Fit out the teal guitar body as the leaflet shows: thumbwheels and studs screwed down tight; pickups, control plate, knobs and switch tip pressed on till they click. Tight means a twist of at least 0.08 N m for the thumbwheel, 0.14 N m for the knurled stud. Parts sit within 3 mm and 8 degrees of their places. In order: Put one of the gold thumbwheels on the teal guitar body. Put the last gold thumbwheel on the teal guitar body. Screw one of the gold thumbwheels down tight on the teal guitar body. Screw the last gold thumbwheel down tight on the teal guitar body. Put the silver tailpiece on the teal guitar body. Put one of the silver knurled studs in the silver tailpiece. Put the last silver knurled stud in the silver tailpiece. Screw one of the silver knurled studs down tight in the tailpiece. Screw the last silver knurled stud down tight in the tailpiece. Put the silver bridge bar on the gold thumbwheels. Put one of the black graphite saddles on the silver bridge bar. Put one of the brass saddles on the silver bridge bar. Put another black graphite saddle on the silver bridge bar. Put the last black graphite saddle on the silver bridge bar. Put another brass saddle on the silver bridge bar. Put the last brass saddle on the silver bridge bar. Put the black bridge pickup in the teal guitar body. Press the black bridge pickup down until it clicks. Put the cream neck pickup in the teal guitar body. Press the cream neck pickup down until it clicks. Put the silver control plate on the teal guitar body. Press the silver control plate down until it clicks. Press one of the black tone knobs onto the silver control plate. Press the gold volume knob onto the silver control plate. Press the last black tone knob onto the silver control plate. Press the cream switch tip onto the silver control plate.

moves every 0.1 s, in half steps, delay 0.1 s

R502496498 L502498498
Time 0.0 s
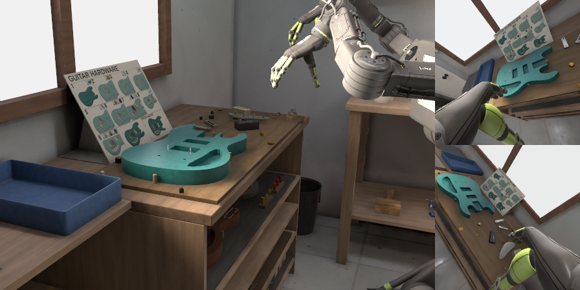C517 R580539699501600500400501501096t515488623i521606624m504606625r487607622l472604602e663534715 L553555590500600500600500498096t515512623i521394624m504394625r487393622l472396602e581539519

R502492498 L502492498
R502478498e500482500 L502478498e500480502
R503462496e498468502 L502462498e500464502
R501452496e496462501 L503454496e500456502
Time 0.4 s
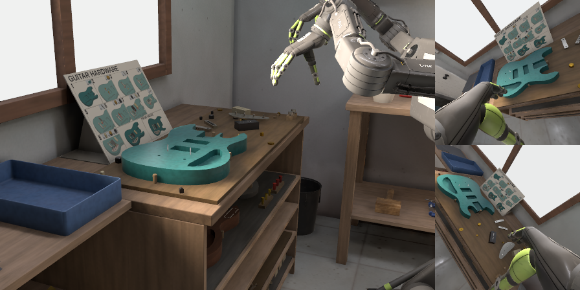C517 R580535699501600500400501501096t515488623i521606624m504606625r487607622l472604602e664529715 L553551590500600500600500498096t515512623i521394624m504394625r487393622l472396602e581535519

R500458498e494468501 L503460496e500460500
R500470498e496478501 L502472498e500470502
Re496494501
hold
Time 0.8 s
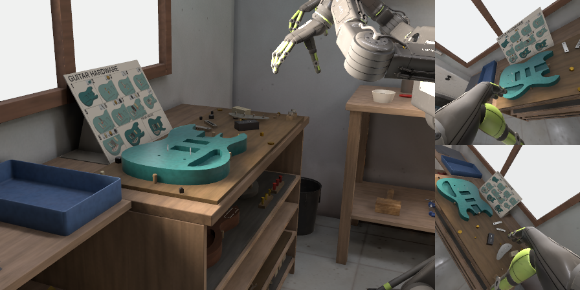C517 R580529699501600500400501501096t515488623i521606624m504606625r487607622l472604602e663524715 L553545590500600500600500498096t515512623i521394624m504394625r487393622l472396602e581529519

hold
hold
L503496496
B501499500
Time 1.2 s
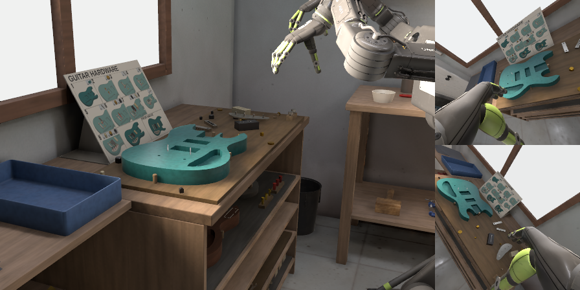C517 R580529699501600500400501501096t515488623i521606624m504606625r487607622l472604602e663524715 L553545590500600500600500498096t515512623i521394624m504394625r487393622l472396602e581529519

B508497501
B519493502
B531489503
B541485504
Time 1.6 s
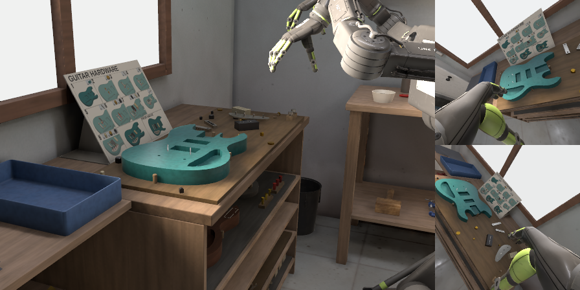C517 R574528701500600500400500501096t515488623i521606624m504606625r487607622l472604602e655524718 L548544592499600500600501499096t515512623i521394624m504394625r487393622l472396602e574529522

B549482505
B554480505
B555480505
B554480506
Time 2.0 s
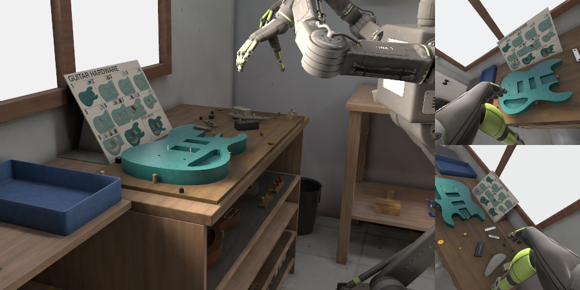C517 R547529708501600500400501499096t515488623i521606624m504606625r487607622l472604602e630524726 L523545599500600500600500500096t515512623i521394624m504394625r487393622l472396602e552529529

B550482506
B543484504
B534487503
B523491502
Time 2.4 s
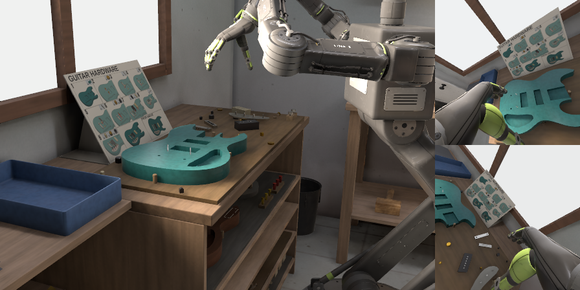C517 R526529714501600500400501498096t515488623i521606624m504606625r487607622l472604602e610524733 L504545604500600500600500502096t515512623i521394624m504394625r487393622l472396602e534529534

B511496501
hold
hold
hold
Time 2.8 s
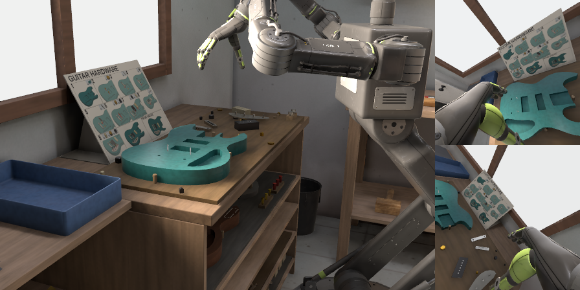C517 R525529714501600500400501497096t515488623i521606624m504606625r487607622l472604602e606525734 L502545604500600500600500502096t515512623i521394624m504394625r487393622l472396602e532529535

hold
hold
hold
hold
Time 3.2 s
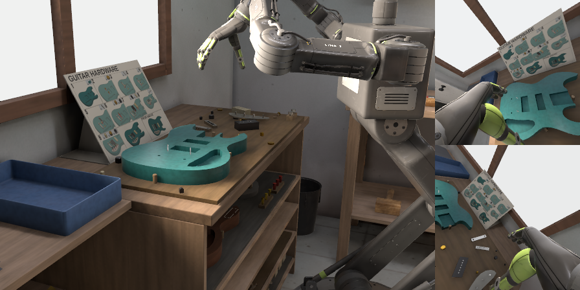C517 R524529714501600500400501498096t515488623i521606624m504606625r487607622l472604602e607524734 L501545605500600500600500502096t515512623i521394624m504394625r487393622l472396602e532529535

hold
hold
Ri499500500m500490500r500497501
Ri497500500m500466493r500476499l501488505
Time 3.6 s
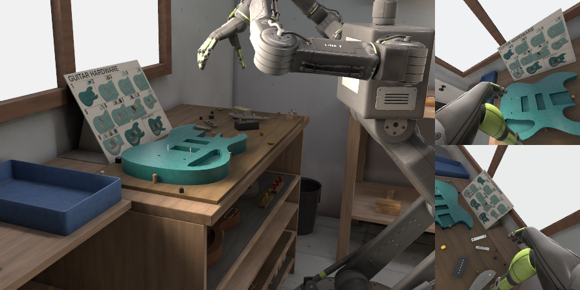C517 R524529714501600500400501498096t515488623i521606624m504604625r487606622l472604602e607524734 L502545605500600500600500502096t515512623i521394624m504394625r487393622l472396602e532529535

Ri495500500m501445471r501442481l505457504
R502498498i495500500m502450457r502439455l507437481
Rm502472461r502460450l505449457 L502498498
Rm501491479l503476457
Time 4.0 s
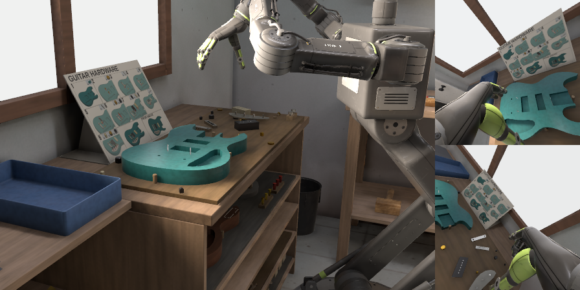C517 R524529714501600500400501498072t515488623i516605624m506545586r489541583l478541587e606525734 L502545605500600500600500502096t515512623i521394624m504394625r487393622l472396602e532529535

Rm501498492r501499488
Rm500499494l501501491
Rr501500498
Rm500500497r500500498l500501497
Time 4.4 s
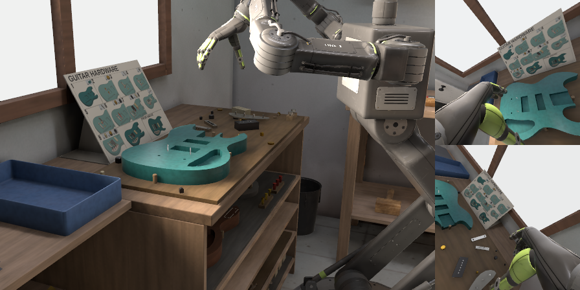C517 R524529714501600500400501498072t515488623i515605624m506543575r490540570l479539561e606525734 L501545605500600500600500502096t515512623i521394624m504394625r487393622l472396602e532529535

Rr500500498
Rr500500498l500500499
R503496494500498500500t500505502i500490502r500501497 L503498494
R507496481500486500500t500512501i500483498 L501498474500504500500e506488469
R513496465500470500500t500511501i500484497 L501498446500510500500e517470432
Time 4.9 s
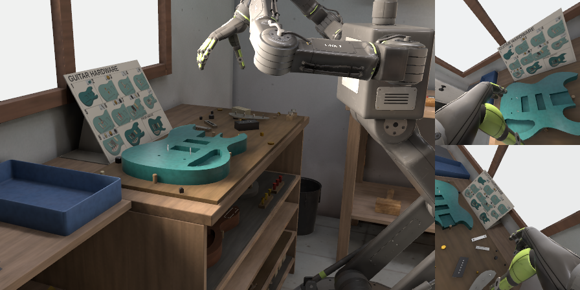C517 R525529713501600500400501493062t515493624i515596625m506543574r490540566l479539560e606524734 L501545603500600500600500501096t515512623i521394624m504394625r487393622l472396602e532528532

R519496444500454500500t500511499i500487489 L500496411500514500500e534458394
R526496427500440500500t500510494i501488484 L501498387502518500500e546480379
R529496417500430502500t500512488i501489487 L501498373502520500500e554510378
R529498415500426500500t500512484i501490493 L499504371500522500500e561528387
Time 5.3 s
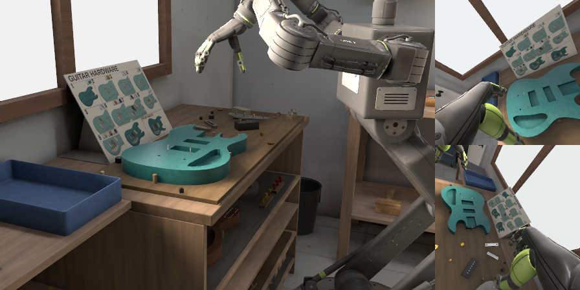C517 R529529699501600500412501453037t516508619i516577609m506543574r490540566l479539560e606523733 L501545581499600500599501488096t515512623i521394624m504394625r487393622l472396602e541524507

R529498415500424500500t501511487i500497498 L499522383500520500500e566538400
R529498415498424500500t501511493i500495500 L501542399500516500500e563552418
R529496415498426500500t500504499i501496499m500500499r500500499l500500499 L500558423500512500500
R527498415498426500500t500502499i500498500m499500500r500499500l501500500 L499570445500510500500
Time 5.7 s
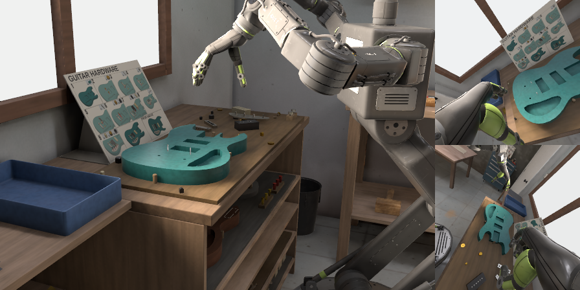C517 R535529681501600501450501413022t516521607i517571607m506544574r490540566l479539559e606512731 L500553559499600500597501475096t515512623i521394624m504394625r487393622l472396602e555534489

R528508413498424500500t500502499m499500500l501500500 L501576464
R527520415498426500500i500500501m500500501l500500501 L503578476500504500500
R524542426498436500500t500505498i501493498m501500499r500501499l500500499 L502568486
R520562440498448500500t500501500i500499500m501500500r500501500l499500500 L503554494
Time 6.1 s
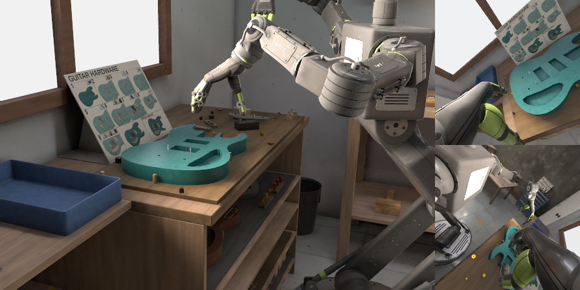C517 R540534663501600501501501400018t516523606i517569607m506543574r490540566l479539559e598501726 L500570554499600500596501472096t515512623i521394624m504394625r487393622l472396602e562542483

R516574456498462500500i500501500 L502536498
R512578467498472500500l500500501 L502520500
R511580477498478500500 L502508500
R509580481500482500500
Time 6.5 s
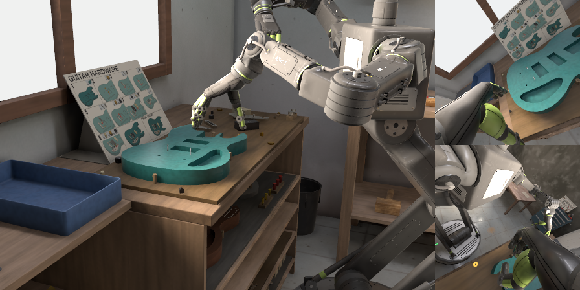C517 R543551655501600500525500403018t516523606i517570607m507543574r490541566l478539560e591502725 L500576553499600500596501472096t515512623i521394624m504394625r487393622l472396602e563545482

R508580483500486502500
R506578487500488502500
R505578491498492500500
R505580491500494500500
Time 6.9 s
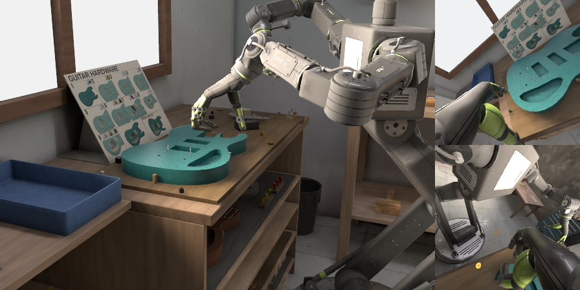C517 R544569652501600500534500406019t516523606i517570607m507543574r490541566l479539560e585505725 L500576553499600500596501472096t515512623i521394624m504394625r487393622l472396602e563545482

R503580492500494502500
R503578494500494502500
R503578494500496500500
R503580494500496500500e459512487
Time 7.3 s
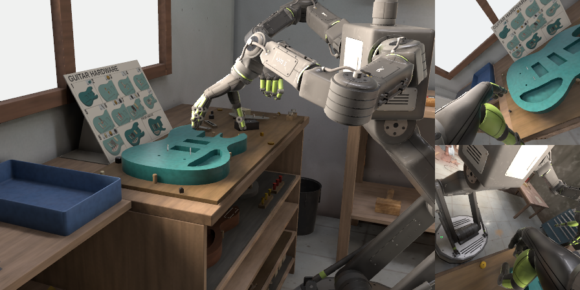C517 R545586651501600500537500407019t516523606i517570607m507543574r490541566l479539560e577508723 L500575553499600500596501472096t515512623i521394624m504394625r487393622l472396602e563545482

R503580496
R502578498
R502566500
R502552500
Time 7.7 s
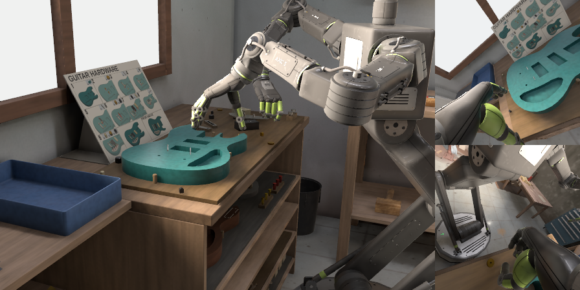C517 R545603650502600500539500408019t516523606i517570607m507543574r490541566l479539560e569513721 L500576553499600500596501472096t515512623i521394624m504394625r487393622l472396602e563545482

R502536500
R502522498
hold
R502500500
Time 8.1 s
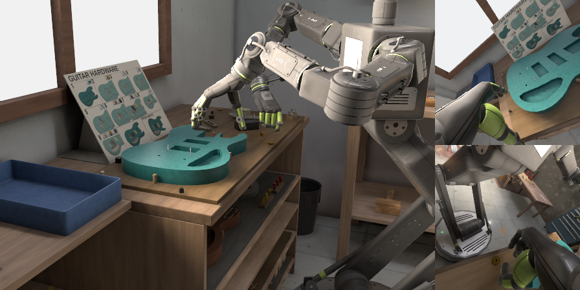C517 R545609650501600500539500408019t516523606i517570607m507543574r490541566l479539560e566515720 L500576553499600500596501472096t515512623i521394624m504394625r487393622l472396602e563545482

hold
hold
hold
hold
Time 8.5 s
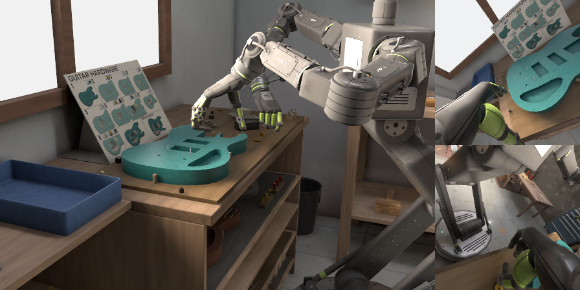C517 R545609650501600500539500408019t516523606i517570607m507543574r490541566l479539560e567516720 L500576553499600500596501472096t515512623i521394624m504394625r487393622l472396602e563545482

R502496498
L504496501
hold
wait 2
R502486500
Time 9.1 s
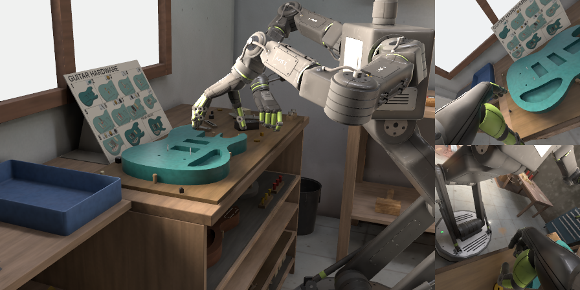C517 R545609650501600500538500408019t516523606i517570607m507543574r490541566l479539560e567515720 L500575554499600500596501472096t515512623i521394624m504394625r487393622l472396602e563545482

R502472500
R504456499
R504444499e524476505
R502438500e526474505 L502498498
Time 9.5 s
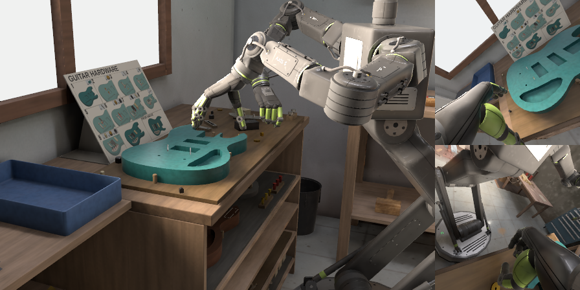C517 R545602650501600500538500408019t516523606i517570607m507543574r490541566l479539560e571512721 L500575554499600500596501472096t515512623i521394624m504394625r487393622l472396602e563545482

R502438500e526478505
R502448500
R502462500
R502480498
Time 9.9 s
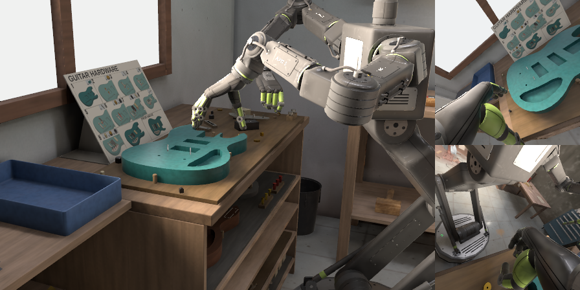C517 R545590650501600500538500408019t516523606i517570607m507543574r490541566l479539560e576508723 L500575553499600500596501472096t515512623i521394624m504394625r487393622l472396602e563545482

R502492498
hold
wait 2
R502498502
R499496508502504500500
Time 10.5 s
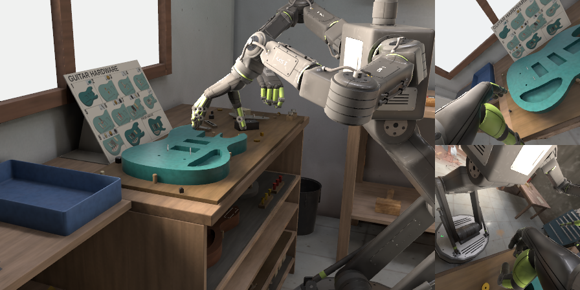C517 R545589650501600500538500408019t516523606i517570607m507543574r490541566l479539560e576508723 L500575553499600500596501472096t515512623i521394624m504394625r487393622l472396602e563545482

R498494514504508503500
R497494522504512503500
R496490528506514503500
R496490534506518501500
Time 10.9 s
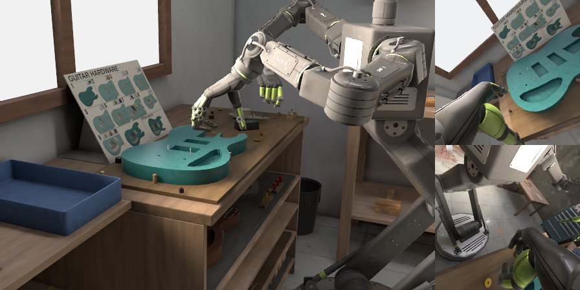C517 R544588654500600502532502405019t516523606i517570607m507543574r490541566l479539560e581509725 L500575553499600500596501472096t515512623i521394624m504394625r487393622l472396602e563545482

R495488536506522501500e538504515
R493488535506526503500
R496488534506526503500
R498490532506528503500
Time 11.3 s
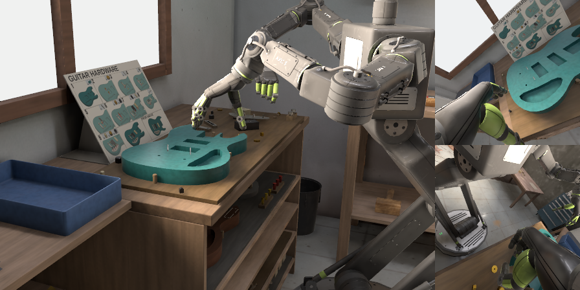C517 R543586662499600506515506401019t516523606i517570607m507543574r490541566l479539560e591512729 L500575553499600500596501472096t515512623i521394624m504394625r487393622l472396602e563545482

R498492530504530501500
R497494524500528500500
R496494518498526500500e532546514
R493496509498526502500e525550511
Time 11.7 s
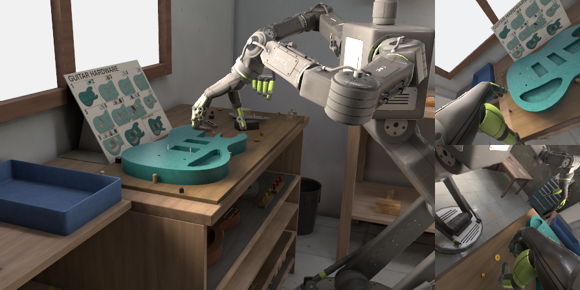C517 R542584668501600508494508400019t516523606i517570607m507543574r490541566l479539560e599521733 L500575553499600500596501472096t515512623i521394624m504394625r487393622l472396602e563545482

R492498501498524500500e515556510
R491498495496522499500e509554507
R489498489496520499500e501552504
R488496482496516501500e496550501
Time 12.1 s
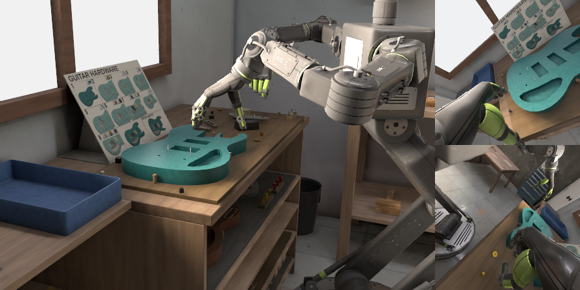C517 R539584668502600504476505403019t516523606i517570607m507543574r490541566l479539560e601532734 L500575553499600500596501472096t515512623i521394624m504394625r487393622l472396602e563545482

R488496480496514501500e488544500
R487494478498512502500e482540498
R485492476498510502500e480534497
R487494476498508500500e478526497
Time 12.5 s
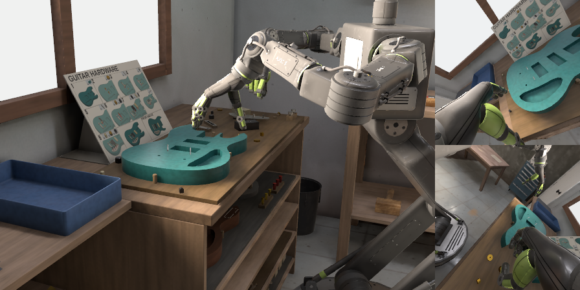C517 R536584664501600502467502406019t516523606i517570607m507543574r490541566l479539560e598541734 L500575553499600500596501472096t515512623i521394624m504394625r487393622l472396602e563545482

R490494481498506500500e480522495
R492492483498504502500e484516496
R496494487
R497494492500502502500
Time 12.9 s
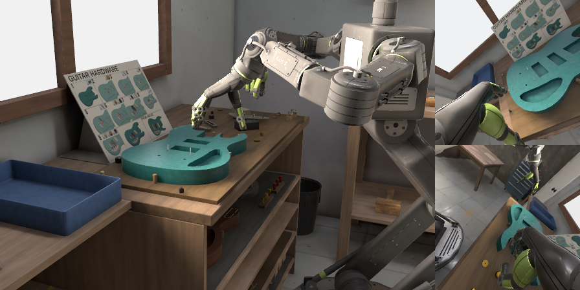C517 R534583660501600500463500407019t516523606i517570607m507543574r490541566l479539560e594545733 L500575553499600500596501472096t515512623i521394624m504394625r487393622l472396602e563545482

hold
hold
R502498498
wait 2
R502498498500486500500
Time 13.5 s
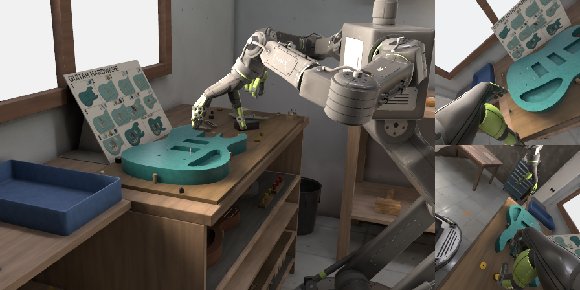C517 R533582659501600500462500407019t516523606i517570607m507543574r490541566l479539560e593546732 L500575553499600500596501472096t515512623i521394624m504394625r487393622l472396602e563545482

R504498499500472500500
R502498498500456500500
R502500498500442500500
R504510499500434498500
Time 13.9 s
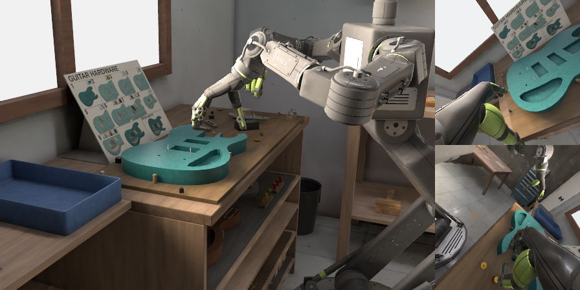C517 R533582659501600500486500401019t516523606i517570607m507543574r490541566l479539560e586553729 L500575553499600500596501472096t515512623i521394624m504394625r487393622l472396602e563545482

R504522499502434498500
R504544497502444500500
R504564499500460500500
R504574499500476500500
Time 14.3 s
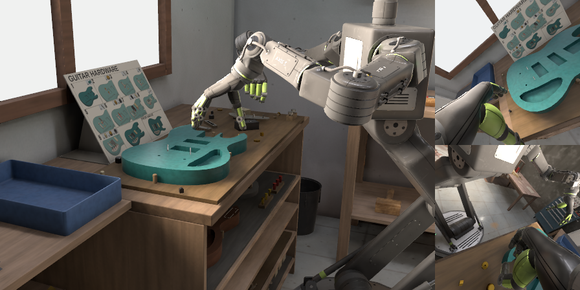C517 R534590658501600500530500405019t516523606i517570607m507543574r490541566l479539560e578562724 L500575553499600500596501472096t515512623i521394624m504394625r487393622l472396602e563545482

R502574498500488500500
R500564500500494500500
R502550500
R502534500
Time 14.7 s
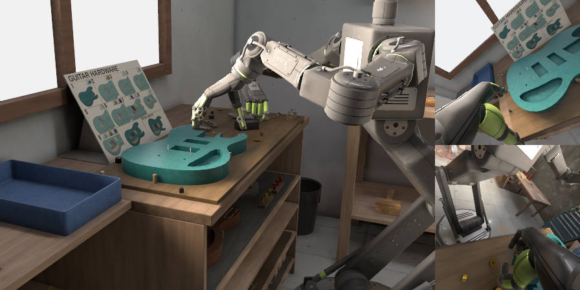C517 R534605659502600500539499408019t516523606i517570607m507543574r490541566l479539560e580567722 L500575553499600500596501472096t515512623i521394624m504394625r487393622l472396602e563545482

R502520500
R502508500
hold
hold
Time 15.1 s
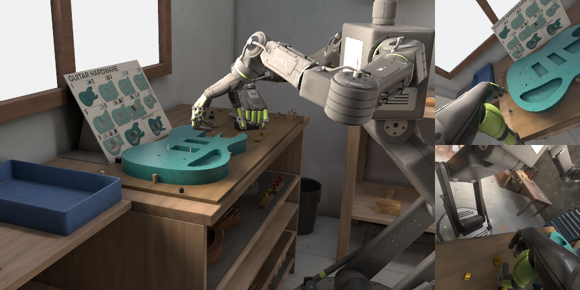C517 R534609659501600500539500408019t516523606i517570607m507543574r490541566l479539560e580568722 L500575553499600500596501472096t515512623i521394624m504394625r487393622l472396602e563545482

hold
R500516498
R498534500
R498542500
